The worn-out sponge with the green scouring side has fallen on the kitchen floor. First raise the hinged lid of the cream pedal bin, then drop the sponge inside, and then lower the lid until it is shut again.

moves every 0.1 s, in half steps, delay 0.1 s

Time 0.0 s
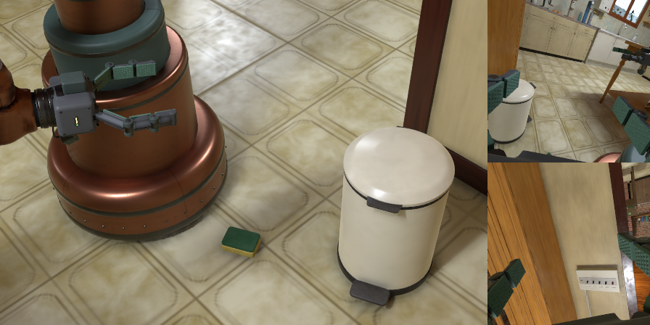C545 R457661458594513531468504595138e351614505 L478668601530509405405494469138e376625668

hold
R500502500 L500502500
R500506500e500506500 L500506500e501506507
R500514500e500512500 L500514500e503512512
R500522500e501520498 L500522500e503520517
R500530500e501528498 L500530500e504526515
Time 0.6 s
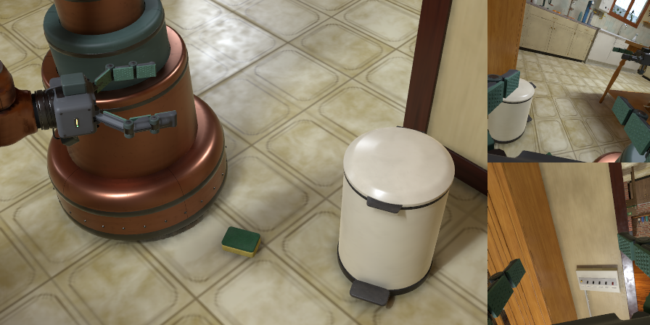C545 R457662458594513531468504595138e351615505 L478669601530509405405494469138e376626669

R500538500e501534498 L500540500e502534514
R500546500e503542499 L500546500e503540512
R500554500e504546500 L500554500e505544513
R500562500e509550500 L499560502e507546512
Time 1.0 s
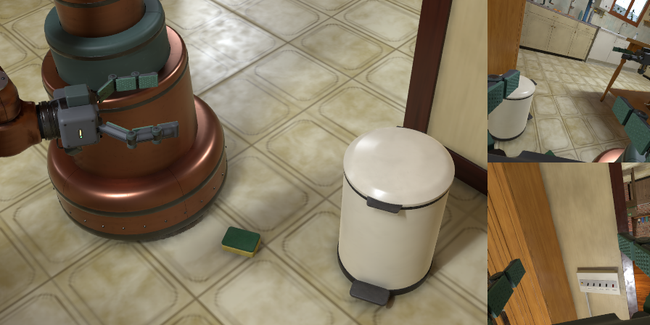C545 R457669458594513531468504595138e351620504 L478675601530509405405494469138e377631671

R500562500e509550500 L499564502e508546511
R500556500e506548501 L499558502e505546509
R500554500e504546500 L500554500e505546509
R499552502e504546500 L500550500e503546508
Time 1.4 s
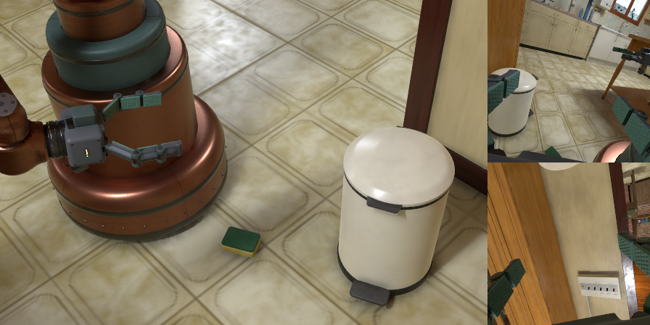C545 R457679457594513531468504595138e353629504 L478686602530509405405494469138e378639673

R499554502e506546501 L500554500e505546507
R500552500499500502500e506546501 L500552500e504544506
R500552500e506546501 L498554499499500502500e505544507
R500550500e506544501 L498550499e503544508
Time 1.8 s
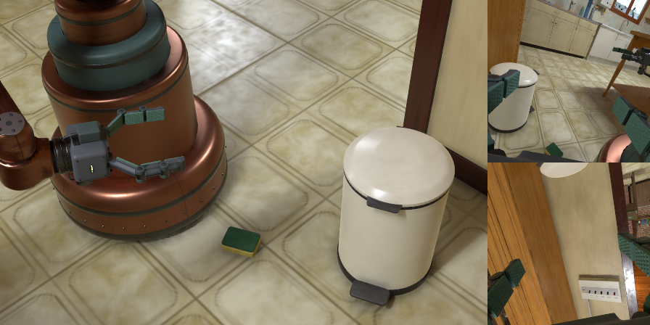C545 R457689458594513531468504595138e354637504 L478695601530509405405494469138e379647675

R500552500e506546501 L500552500e504544506
R500550500e506546501 L500550500e504544506
R500552500e509546500 L500552500e505544507
R500550500e509546500 L500552500e505544507
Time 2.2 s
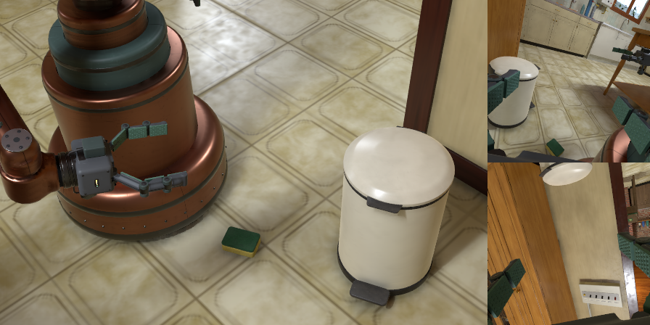C545 R457698458594514531468504595138e355645504 L478704601530509405405493469138e380655676

R500554500e511546501 L500554500e506544505
R500554500e511546501 L500554500e505544504
R499552502e509544500 L500552500e505542504
R497550501e509542500 L499550502e505542504
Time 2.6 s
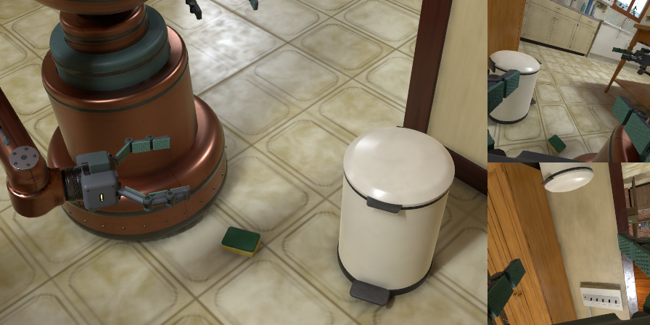C545 R457707458594514531468504595138e357653504 L478714601530509405405493469138e381663677

R498548499e509542500 L499548502e504540506
R500552500e511544501 L499552502e506542505
R500552500e511544501 L500552500e506542505
R500552500e511544501 L500552500e506542505
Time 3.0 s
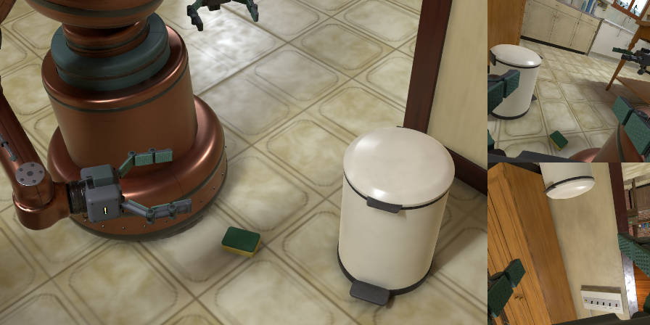C545 R457716458594514531468504595138e358660504 L478722602530509405405493469138e382670678

R500552500e513544502 L500552500e506542505
R500552500e513546500 L500554500e508542506
R500554500e513546500 L500554500e509542504
R500550500e513544500 L500550500e506540505
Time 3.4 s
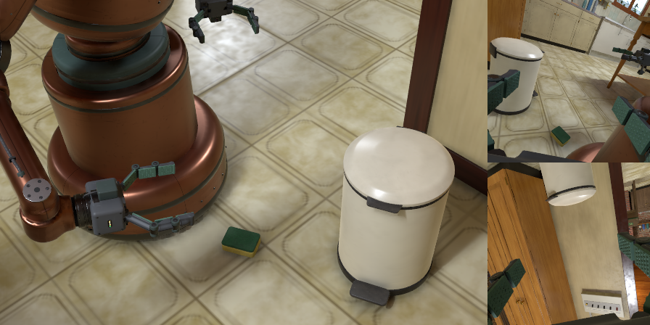C545 R457725458594514531468504595138e360668505 L478732602530509405405493469138e383677679

R500550500e513542500 L500550500e507540503
R500550500e513542500 L500550500e507538503
R500550500e513542500 L500550500e509538504
R500548500e513542500 L500548500e508538506
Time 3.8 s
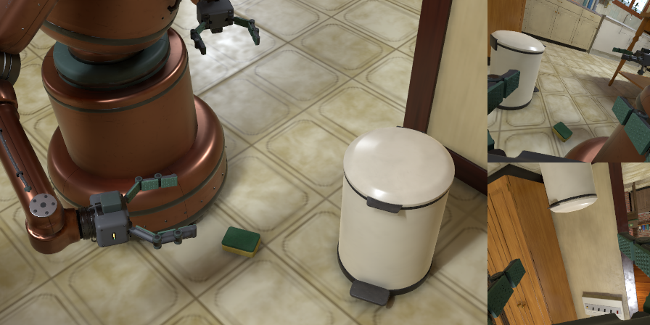C545 R457734458594514531468504595138e362676505 L478741601530509405405493469138e385684679

R500552500e515544501 L500552500e510540507
R500552500e515544501 L500552500e511540505
R500550500e515544501 L500550500e509538504
R500550500e515542501 L500550500e509538504
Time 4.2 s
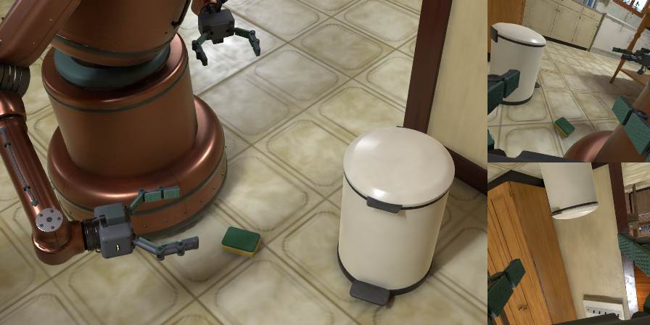C545 R457744458594514531468504595138e366685505 L478751601530509405405493469138e387693680

R500552500e516544499 L500552500e511538505
R502552501e516544499 L502550501e512538508
R502546501e515542501 L502544501e509536509
R500538500e513536502 L502538501e508532511
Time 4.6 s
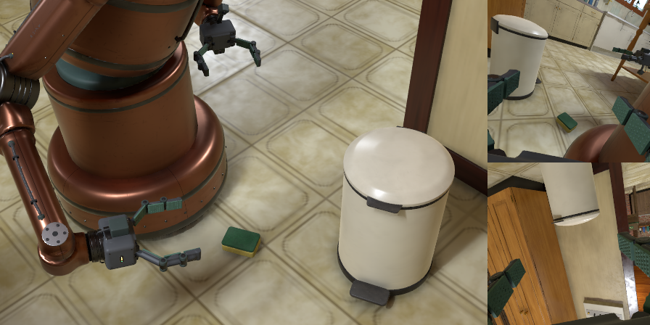C545 R457752457594514531468504595138e368691504 L478759601530509405405493469138e389698681

R500528500501500498500e511530501 L500530500501500498500e507524508
R500520500e509520500 L500522500e507516508
R500514500e505512498 Le505510507
R500506500e503506499
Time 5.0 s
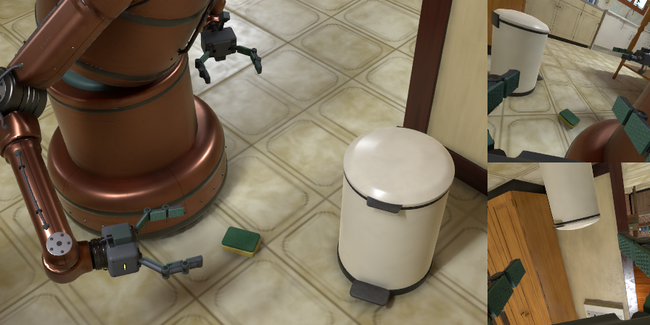C545 R457758458594513531468504595138e370696505 L478764601530509405405494469138e390703683

hold
R500500500
L500502500
hold
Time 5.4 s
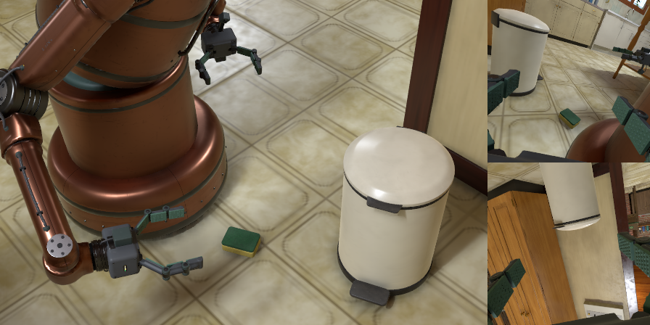C545 R457758458594513531468504595138e370697505 L478765602530509405405494469138e390703684

hold
R514498502492496498460
R531496504483492494460
R552494507471488491460
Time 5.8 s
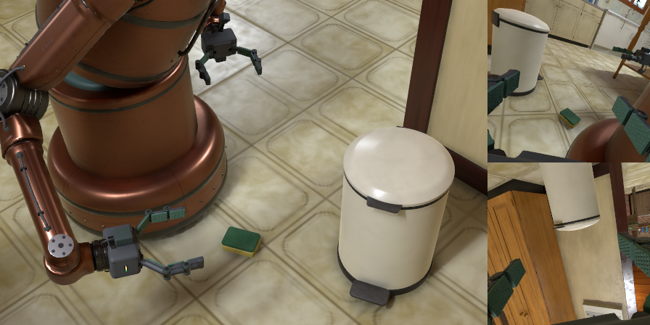C545 R458758458594513532467506594136e370697505 L478765601530509405405494469138e390703683

R562494510465486490460
R570492511461484488460
R572490512461484488460
R573490510461484488500
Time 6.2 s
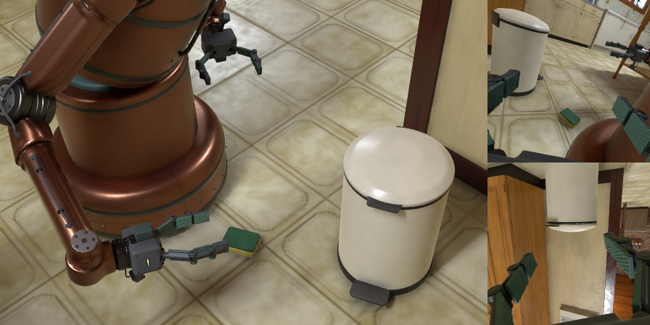C545 R471757460591515538459530586098e374701502 L478765601530509405405494469138e390703683

R573490510460484487500
R573492510460484487500
R573492510460484487500
R571492509461484488500
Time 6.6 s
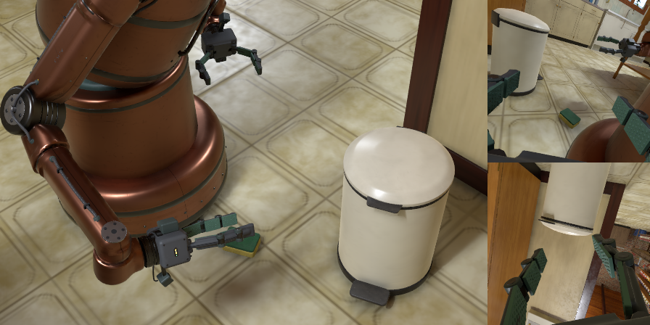C545 R482756461589517542455550574077e378704501 L478765601530509405405494469138e390703683

R572490512461484488500
R572492512461484488500
R572490512460484487500
R573492510460484487500
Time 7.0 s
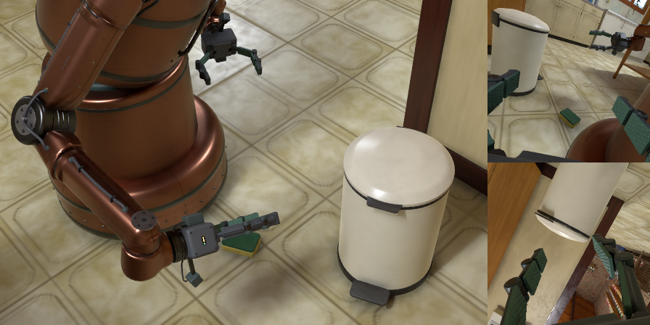C545 R495754463586521547453569555077e383708497 L478765601530509405405494469138e390703683

R573492510460484487500
R573492510460484487500
R571490509460484487500
R571490509460484487500
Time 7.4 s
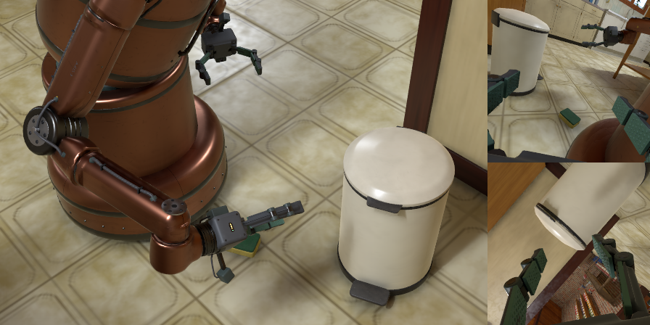C545 R507753465583527549455583531077e390711493 L478765601530509405405494469138e390703683

R570492511461484488500
R573490510461484488500
R573492510461484488500
R573490510460484487500
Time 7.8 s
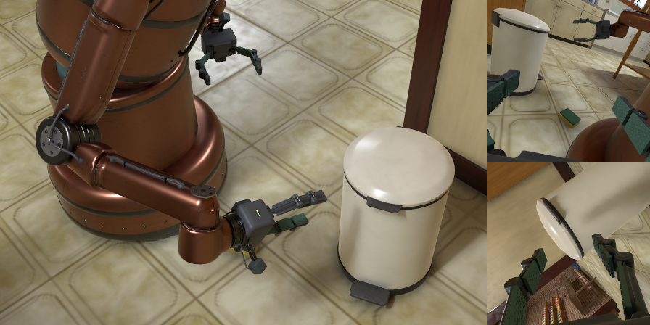C545 R520751467580532551459591506077e397714488 L478765601530509405405494469138e390703683

R573492510460484487500
R571492509460484487500
R573490510460484487500e550514479
R571490509460484487500
